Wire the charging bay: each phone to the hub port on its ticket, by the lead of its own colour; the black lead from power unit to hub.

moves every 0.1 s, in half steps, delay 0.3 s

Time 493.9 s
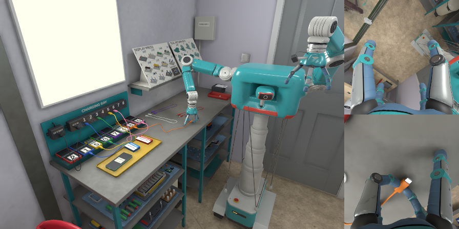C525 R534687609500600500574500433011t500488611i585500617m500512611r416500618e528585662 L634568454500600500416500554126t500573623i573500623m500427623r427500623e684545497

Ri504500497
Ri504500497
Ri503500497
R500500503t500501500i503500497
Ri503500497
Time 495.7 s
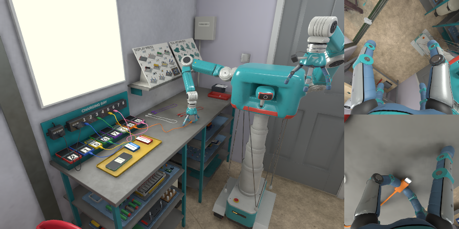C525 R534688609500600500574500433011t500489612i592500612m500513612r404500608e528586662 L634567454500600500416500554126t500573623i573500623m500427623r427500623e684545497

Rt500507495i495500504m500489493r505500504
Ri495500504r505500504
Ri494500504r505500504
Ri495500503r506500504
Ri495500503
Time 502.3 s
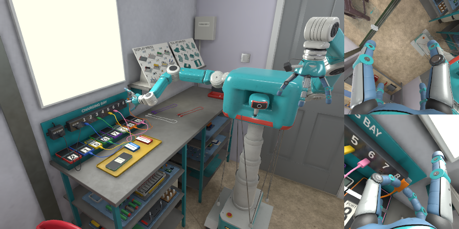C525 R419634593418520553554500584011t500488611i581500620m500513611r424500621e501594619 L611568418500600500416500554126t500573623i573500623m500427623r427500623e661545461

R501498502
hold
hold
Ri502500498r494500497
Ri503500498
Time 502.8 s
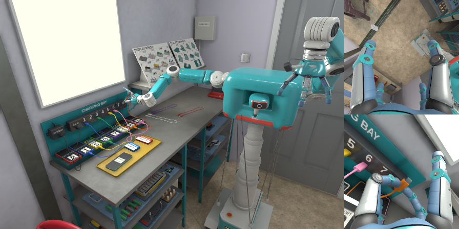C525 R418634593417518553554500584011t500488611i581500620m500513611r424500621e501595619 L611568418500600500416500554126t500573623i573500623m500427623r427500623e661545461

Ri504500497r494500497
Ri506500496r494500496
Rr494500496
Ri506500496r494500496
Ri505500496r494500496
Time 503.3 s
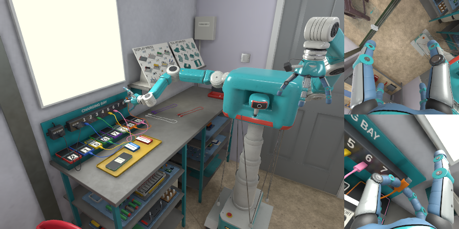C525 R418634593417518553554500584011t500488611i584500618m500513611r418500618e501595619 L611568418500600500416500554126t500573623i573500623m500427623r427500623e661545461

Ri504500497r494500496
hold
hold
hold
hold
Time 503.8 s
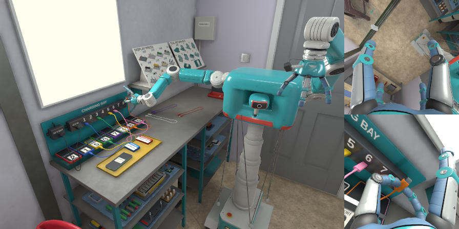C525 R418634593417518553554500584011t500488611i591500613m500513611r410500613e501595619 L611568418500600500416500554126t500573623i573500623m500427623r427500623e661545461

R500498503501500502500
R489498509501500504500
R479500518502500506500e498502494
R473502523504502507500e496490483
R470500526505502509500e493486477
R471498525506500510500e494492481
R476498521505500509500e494496481
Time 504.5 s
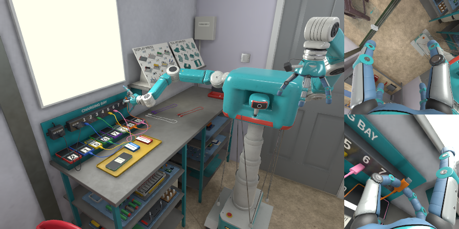C525 R415634595417515553554500584011t500488611i592500612m500513611r409500612e501596618 L611567418500600500416500554126t500573623i573500623m500427623r427500623e661545461

R480498517502500506500e496494483
R484496512
R484500512501500502500
R486504512
R491506511
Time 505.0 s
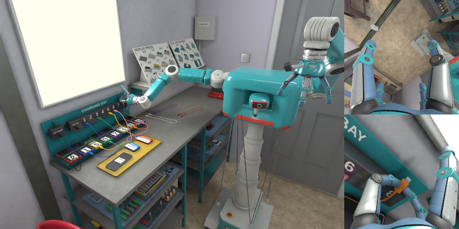C525 R408634601416506554555500584011t500488611i592500612m500513611r409500612e499593613 L611567418500600500416500554126t500573623i573500623m500427623r427500623e661545461

R495508507
R497508503
R498506501
hold
hold
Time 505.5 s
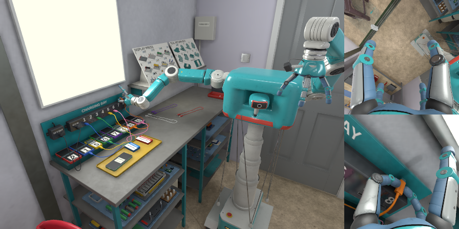C525 R405636603416505554555500584011t500488611i592500612m500513611r408500612e498595612 L611568418500600500416500554126t500573623i573500623m500427623r427500623e661545461

hold
Rt500502499i504500497m500496498r496500497
Rt500507495i501500499m500488492r499500500
Rt500512491i496500503m500482486r503500502
Rt500514489m500479483r505500504
R506502498499500498500i495500504r505500504
R513500494498500494500i494500504r506500504
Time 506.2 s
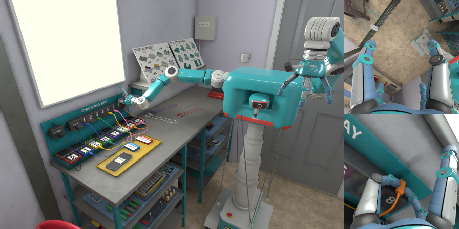C525 R405636603416505554555501584011t500488611i593500611m500513611r406500610e498595611 L612568418500600500416500554126t500573623i573500623m500427623r427500623e661545461

R525502483494500490500i494500504m500479482
R539504475490500482500i494500504r506500504
R543510473485500476500i494500503r506500503
R537520476481500472500i494500503r506500503
R527534485480500470500r506500503
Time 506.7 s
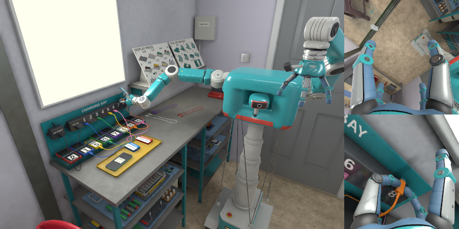C525 R408637601417512554555500584011t500489611i585500617m500513612r415500617e499593613 L611568418500600500416500554126t500573623i573500623m500427623r427500623e661545461

R516542491482500473500i495500502r505500503
R506536498489500481500
R501526502495500491500
R500512503497500497500
hold
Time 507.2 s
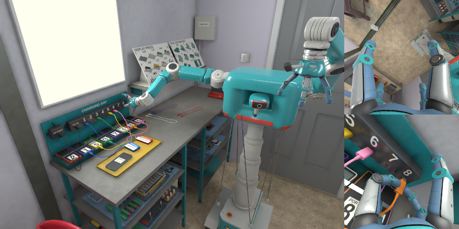C525 R416646596423540550555500584011t500489611i577500621m500513612r422500621e500589616 L611567418500600500416500554126t500573623i573500623m500427623r427500623e661545461

hold
hold
hold
hold
hold
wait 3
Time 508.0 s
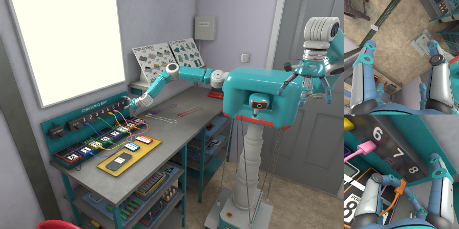C525 R416649596425543549555500584011t500489611i576500621m500513612r424500622e500590615 L611568418500600500416500554126t500573623i573500623m500427623r427500623e661545461

hold
hold
hold
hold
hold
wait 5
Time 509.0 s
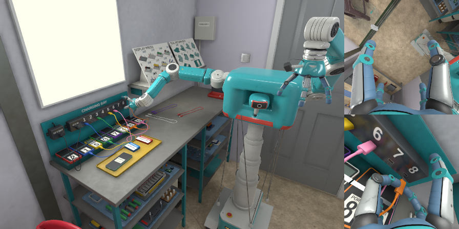C525 R416649596425543549555500584011t500489611i576500621m500513612r424500622e500590615 L611568418500600500416500554126t500573623i573500623m500427623r427500623e661545461

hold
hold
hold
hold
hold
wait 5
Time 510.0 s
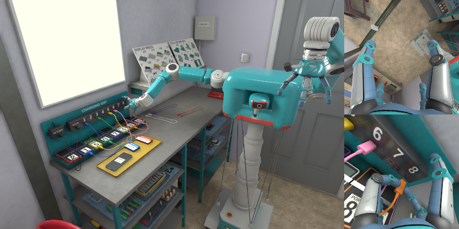C525 R416649596425543549555500584011t500489611i576500621m500513612r424500622e500590615 L611568418500600500416500554126t500573623i573500623m500427623r427500623e661545461

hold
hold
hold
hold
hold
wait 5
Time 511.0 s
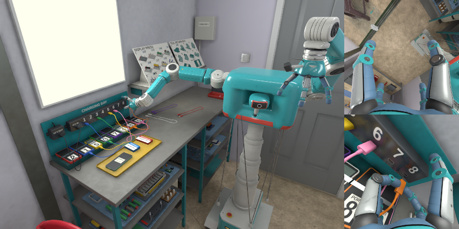C525 R416649596425543549555500584011t500489611i576500621m500513612r424500622e500590615 L611568418500600500416500554126t500573623i573500623m500427623r427500623e661545461

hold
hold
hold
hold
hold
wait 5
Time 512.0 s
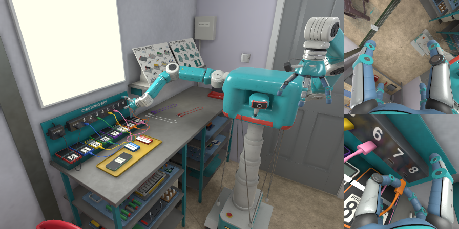C525 R416649596425543549555500584011t500489611i576500621m500513612r424500622e500590615 L611568418500600500416500554126t500573623i573500623m500427623r427500623e661545461

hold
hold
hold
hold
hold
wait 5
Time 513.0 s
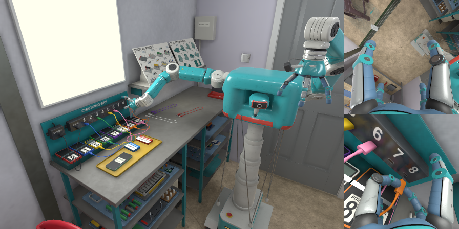C525 R416649596425543549555500584011t500489611i576500621m500513612r424500622e500590615 L611568418500600500416500554126t500573623i573500623m500427623r427500623e661545461

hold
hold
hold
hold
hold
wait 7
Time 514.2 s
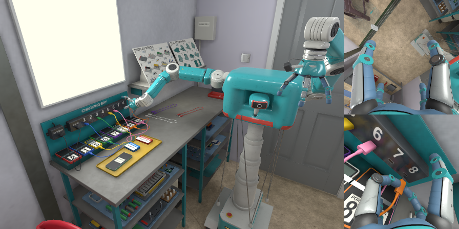C525 R416649596425543549555500584011t500489611i576500621m500513612r424500622e500590615 L611568418500600500416500554126t500573623i573500623m500427623r427500623e661545461

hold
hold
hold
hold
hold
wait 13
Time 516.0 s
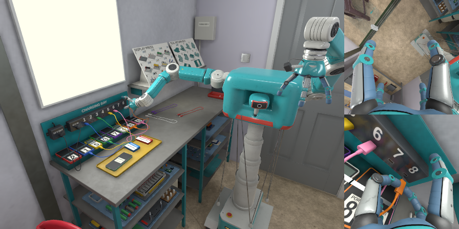C525 R416649596425543549555500584011t500489611i576500621m500513612r424500622e500590615 L611568418500600500416500554126t500573623i573500623m500427623r427500623e661545461

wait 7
R495498504500500503500
R491500508
R489500509
R491498508
R492496507
R494496505
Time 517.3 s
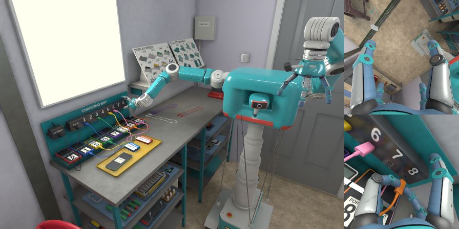C525 R414649597424543549555500584011t500489611i576500621m500513612r424500622e500591615 L611568418500600500416500554126t500573623i573500623m500427623r427500623e661545461

R494494505
R495494507
R495494507
hold
hold
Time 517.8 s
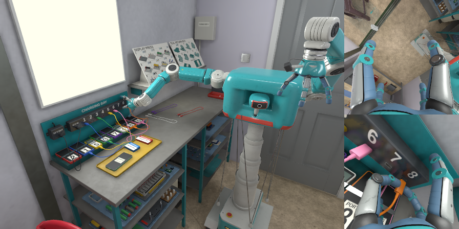C525 R413649598424543549554500584011t500489611i576500621m500513612r424500622e500591615 L611568418500600500416500554126t500573623i573500623m500427623r427500623e661545461

Rt500517486i501500500m500475478
Rt500523476m500469463r499500499
Rt500525473m500467458
Ri499500500m500467457r500500499
hold
Rt500525472r501500500
R494496508
R492496509
R489496512
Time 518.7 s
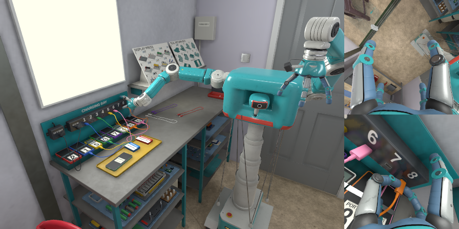C525 R412649597424543549554500584010t500489612i576500621m500513612r424500621e500591615 L611568418500600500416500554126t500573623i573500623m500427623r427500623e661545461

R486496515
R485496516
R483496517
R482496518
R480496520
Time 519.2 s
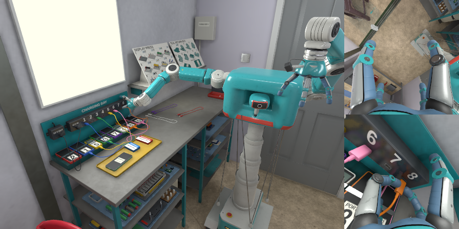C525 R412649598424543549554500584010t500489612i575500621m500513612r425500621e500592614 L612568418500600500416500554126t500573623i573500623m500427623r427500623e661545461

hold
hold
hold
hold
R492498509t500523475i502500500m500467462r498500500
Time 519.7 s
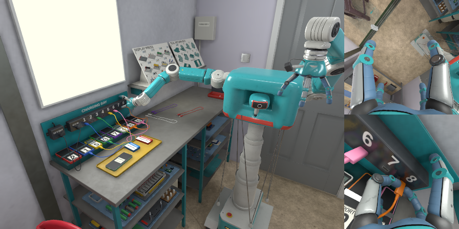C525 R411649599424543549554500584010t500489612i575500621m500513611r425500621e499592614 L612568418500600500416500554126t500573623i573500623m500427623r427500623e661545461

R495498507t500513487i510500495m500478480r493500497
R498498504t500499497i516500491m500496496r486500492
R500498503t500494500m500504500r485500491
R502496499t500493499i511500492m500506500r486500491
R506494495i507500494m500507501r491500493
R512490492499498498500t500498500m500503501
R521484490497498497500
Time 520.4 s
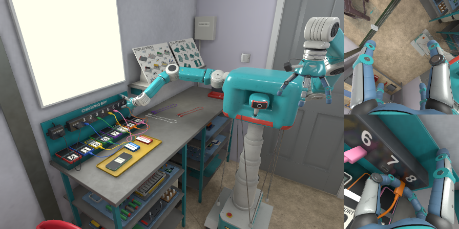C525 R410649599424543549554500584012t500487610i589500614m500513610r413500615e500592614 L611567419500600500416500554126t500573623i573500623m500427623r427500623e661545461

R533476483495500494500m500499500
R543470473491502487500
R560466462486500478500
R572466454480500470500r497500497
R582474448473500460500
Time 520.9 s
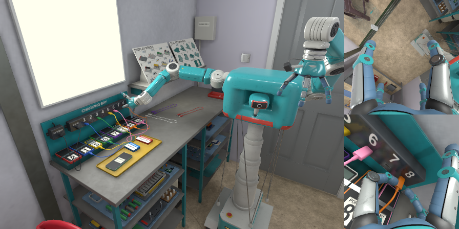C525 R415646596425545548554500584022t500482611i596500609m500518611r406500610e501589617 L611567418500600500416500554126t500573623i573500623m500427623r427500623e661545461

R590486442470500452500
R588500437470502452500
R587514433470502452500
R585530433473500457500
R577540434475500461500e493504485
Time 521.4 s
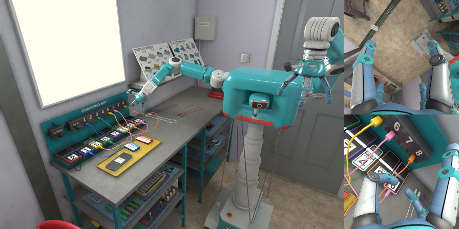C525 R435640583444575535554500584022t500482611i596500608m500517611r405500610e504580621 L611567418500600500416500554126t500573623i573500623m500427623r427500623e661545461

R573546435474500464500e490506479
R565544441478500469500
R552536456485500476500
R535522470488500484500
R518510484
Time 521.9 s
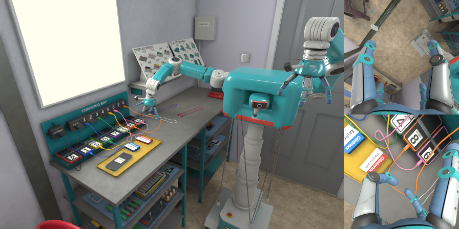C525 R459649564479597513555500584022t500482611i596500608m500517611r405500610e503580618 L611568418500600500416500554126t500573623i573500623m500427623r427500623e661545461

R506502498497500497500
hold
hold
hold
hold
